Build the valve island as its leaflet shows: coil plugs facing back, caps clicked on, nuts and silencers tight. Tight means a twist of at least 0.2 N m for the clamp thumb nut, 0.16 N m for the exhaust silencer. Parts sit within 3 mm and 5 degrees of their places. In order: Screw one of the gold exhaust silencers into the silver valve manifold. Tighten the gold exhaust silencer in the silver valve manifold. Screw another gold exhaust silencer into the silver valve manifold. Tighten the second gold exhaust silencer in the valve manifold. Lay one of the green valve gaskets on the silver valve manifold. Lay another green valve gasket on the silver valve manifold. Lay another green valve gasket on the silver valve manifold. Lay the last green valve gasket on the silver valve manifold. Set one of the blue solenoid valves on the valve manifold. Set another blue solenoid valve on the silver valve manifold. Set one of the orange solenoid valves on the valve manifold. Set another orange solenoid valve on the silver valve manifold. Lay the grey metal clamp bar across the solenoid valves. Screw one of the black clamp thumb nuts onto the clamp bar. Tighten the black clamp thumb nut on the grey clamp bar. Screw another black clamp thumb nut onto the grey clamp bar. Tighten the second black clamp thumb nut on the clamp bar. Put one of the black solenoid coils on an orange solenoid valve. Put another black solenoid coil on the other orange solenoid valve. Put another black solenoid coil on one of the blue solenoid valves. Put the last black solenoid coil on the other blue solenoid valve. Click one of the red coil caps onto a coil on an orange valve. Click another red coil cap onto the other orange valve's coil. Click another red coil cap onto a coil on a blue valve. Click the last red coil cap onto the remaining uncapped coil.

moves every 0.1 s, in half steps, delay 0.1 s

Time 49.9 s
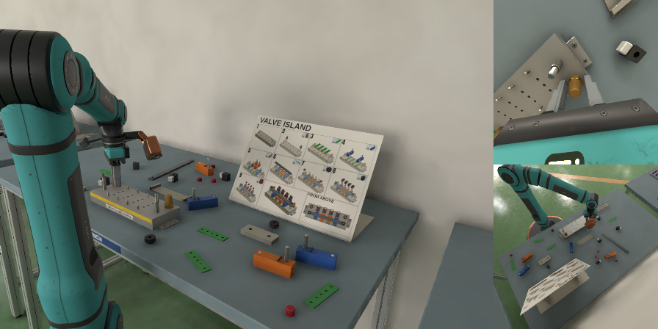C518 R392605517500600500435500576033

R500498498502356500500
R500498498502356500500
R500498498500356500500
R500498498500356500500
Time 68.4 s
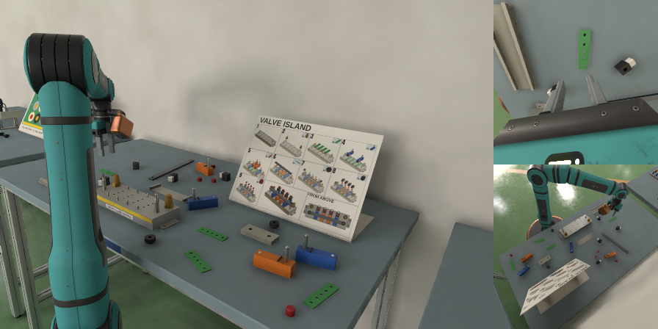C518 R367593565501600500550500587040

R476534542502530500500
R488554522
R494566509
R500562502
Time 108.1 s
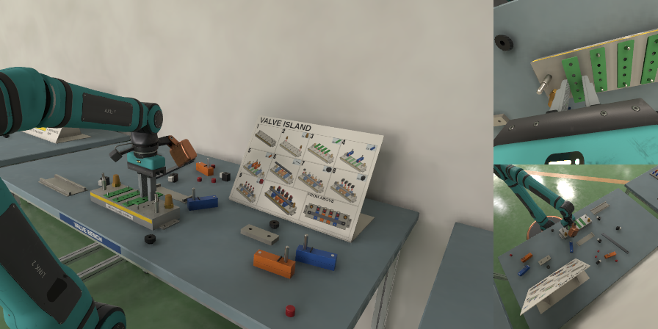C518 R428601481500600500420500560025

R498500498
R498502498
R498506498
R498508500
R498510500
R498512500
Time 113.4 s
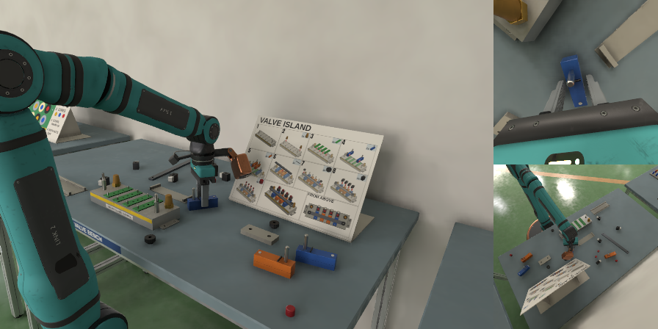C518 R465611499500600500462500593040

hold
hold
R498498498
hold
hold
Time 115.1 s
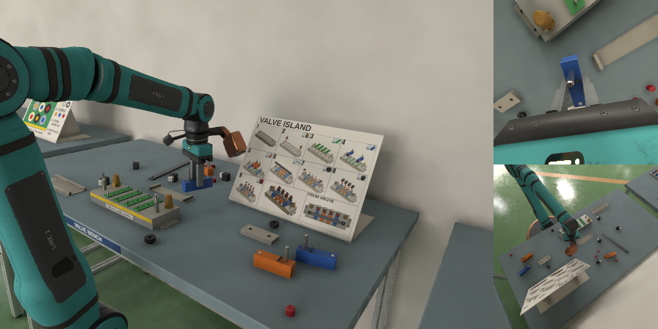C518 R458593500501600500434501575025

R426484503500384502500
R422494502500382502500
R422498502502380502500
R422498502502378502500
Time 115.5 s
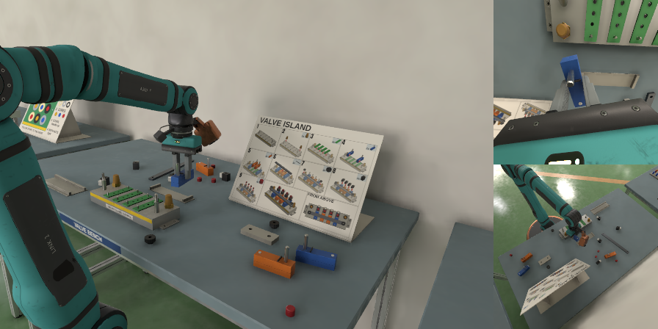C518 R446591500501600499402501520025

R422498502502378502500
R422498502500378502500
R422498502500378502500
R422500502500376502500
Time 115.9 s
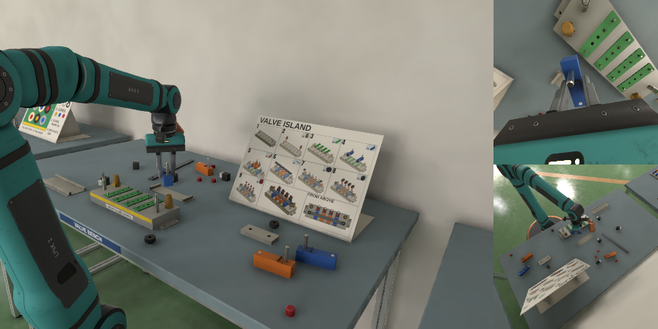C518 R434591501501600500411501454025

R422500502500376502500
R422500502500376502500
R422498502500376502500
R422498502500376502500
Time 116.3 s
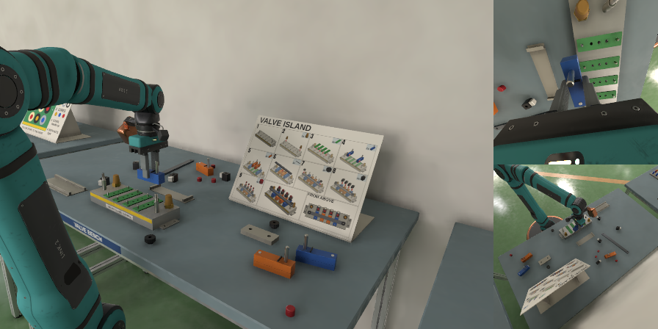C518 R422591502501600500461500408025

R422500502500376502500
R422500502500376502500
R422500502500378502500
R424498502500382502500
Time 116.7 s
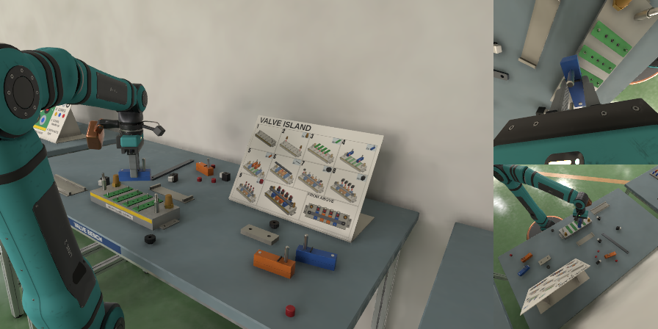C518 R410591502500600500529500404025

R433498502500394500500
R443498502500410500500
R457500500500434500500
R472500499500456502500
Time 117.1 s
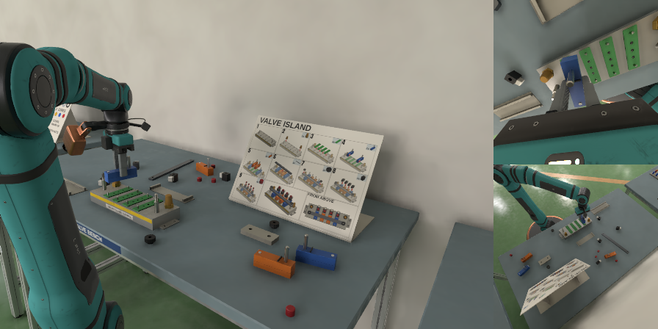C518 R400591503500600500574500432025

R486500499
R494504499500490500500
R498518500
R498532498
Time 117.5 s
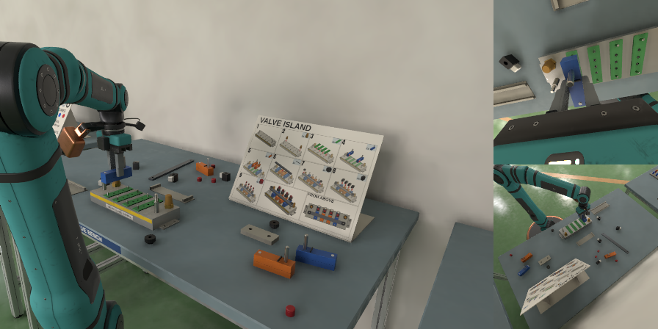C518 R398592503500600500580500440025

R498534498
R498526498
R500514498
hold
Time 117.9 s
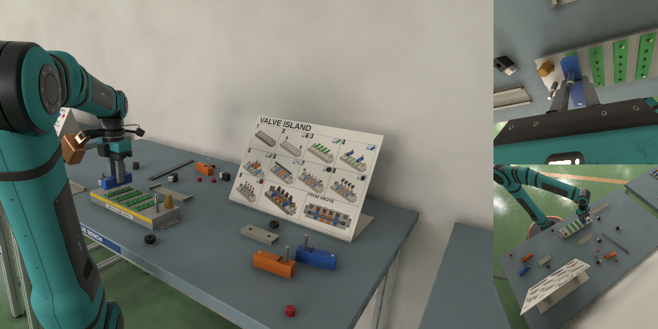C518 R398597503500600500580500440025

R500500498
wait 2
R500498498
R500500500
R500504500
R500508500
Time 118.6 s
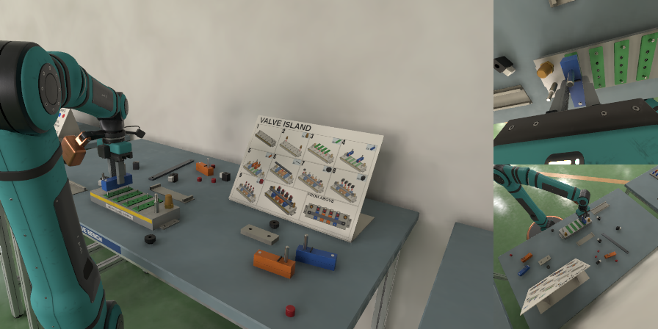C518 R398598503500600500580500440025

R500512498
R500512498
R500512498
R500512498
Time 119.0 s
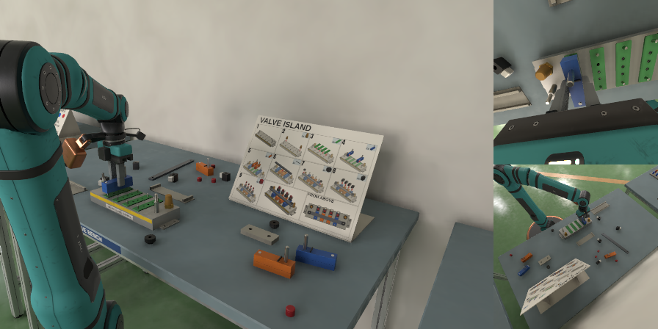C518 R398600503500600500580500440025

R498510500
R498510498
hold
hold
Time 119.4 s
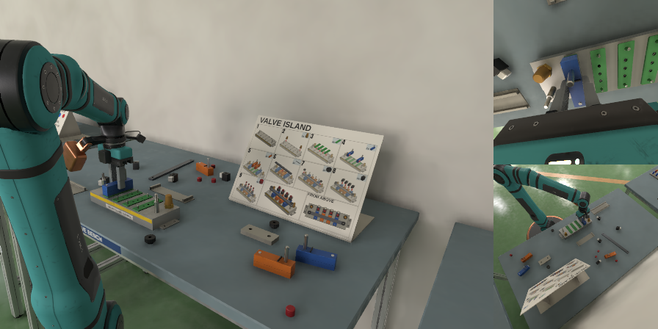C518 R398602503500600500580500440025

hold
R500498500500500500510
R500496500500500500508
R500484500
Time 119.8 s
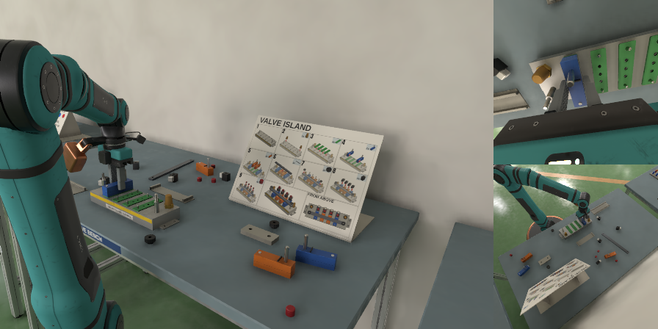C518 R398602503500600500580500440033

R498468498
R501438496
R505414495
R521412488500504500500
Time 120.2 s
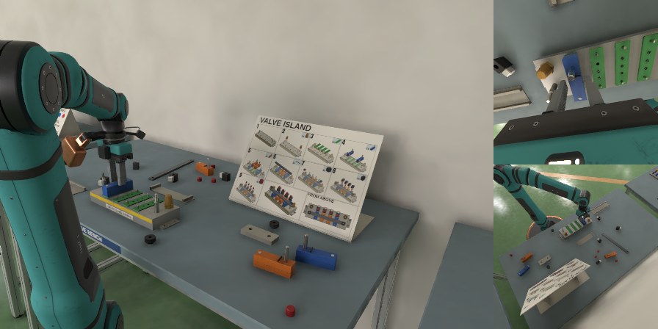C518 R399595503500600500580500440033

R539428477500510500500
R570456460500520500500
R599478447500528500500
R620492434500536500500
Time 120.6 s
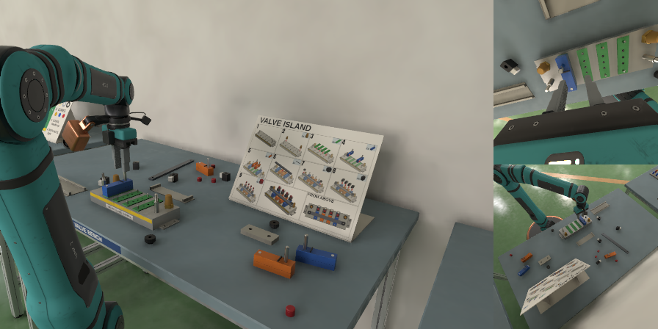C518 R408586498500600500575500434033

R629498430500540498500
R631498428500544498500
R629500428498546498500
R627500430498548498500
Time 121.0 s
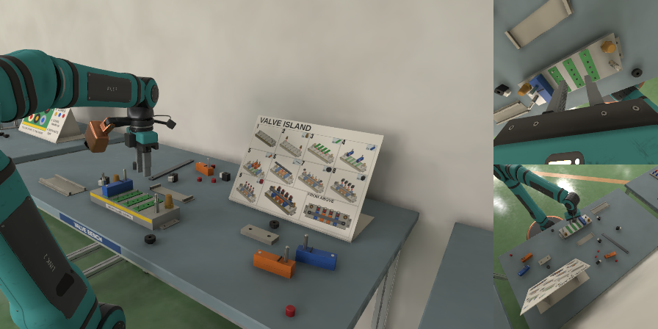C518 R428585487499600501558501419033

R624500431498548498500
R624500433498546498500
R624500433498546498500
R624500433498546498500
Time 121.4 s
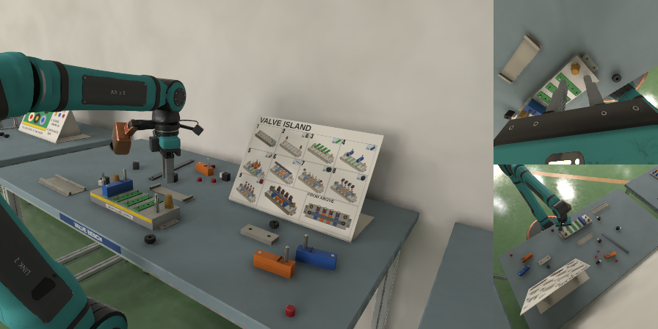C518 R448585477498600501535501406033

R626500432499546496500
R629500430499546496507
R633500429498546498500
R638500426498546498500
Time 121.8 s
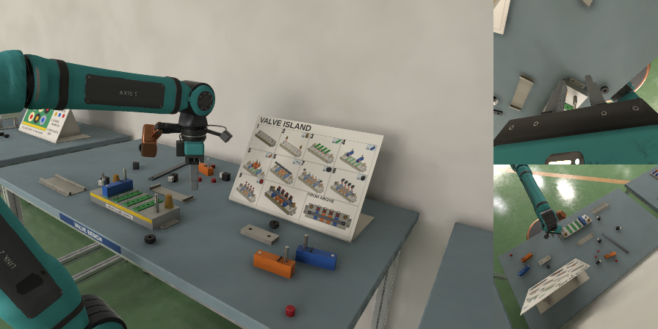C518 R468585466499600501511501401040

R642500424498544498500
R642500422496542497500
R642500422496538497500
R642500422496534497500
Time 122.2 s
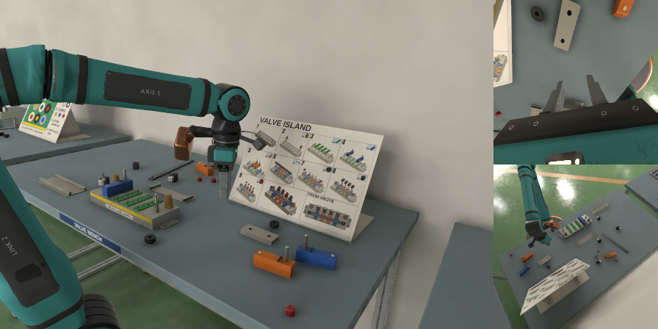C518 R490585454499600501488501401040

R642500422498532498500
R643500420498528498500
R643500420498526498500
R642500422498524498500
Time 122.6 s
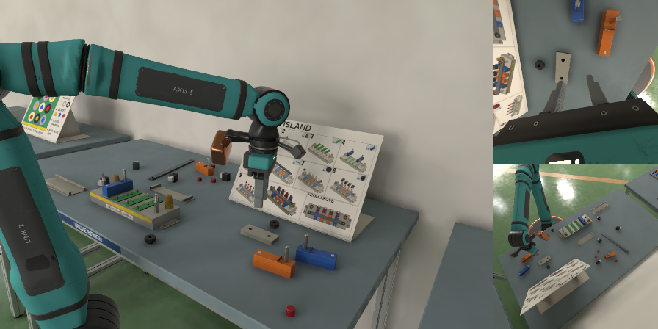C518 R512585442499600501471501404040

R636500425498522498500
R627500430498518498500
R604500442498514498500
R579502456
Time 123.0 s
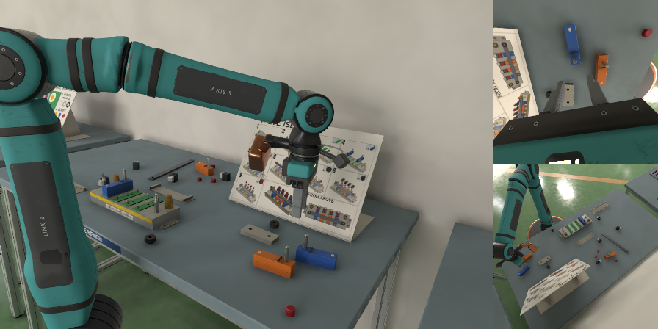C518 R533585431499600501461501408040

R550512473498506500500
R527526485
R512542492
R503552496
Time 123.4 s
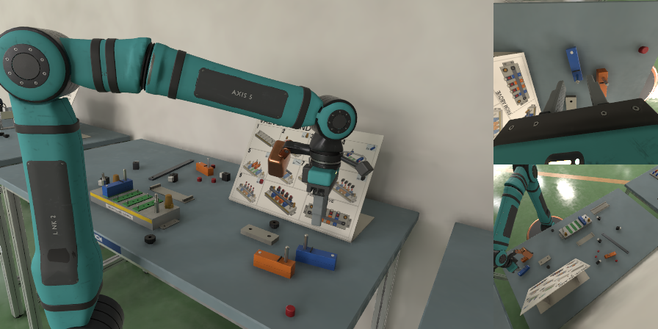C518 R539589427499600500459500409040

R498546498
R498530500500500498500
R498514500
R498504500
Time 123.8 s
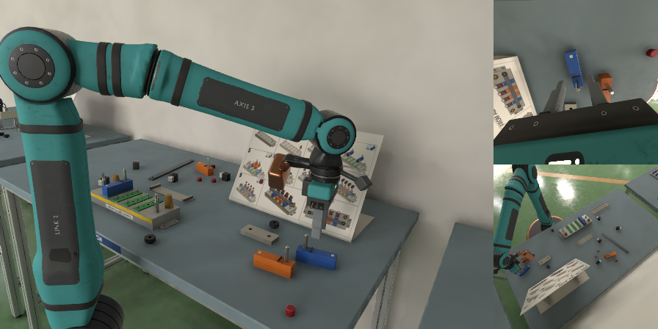C518 R539595427500600500459500409040

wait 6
R496496499
hold
hold
R498508500
R498522500
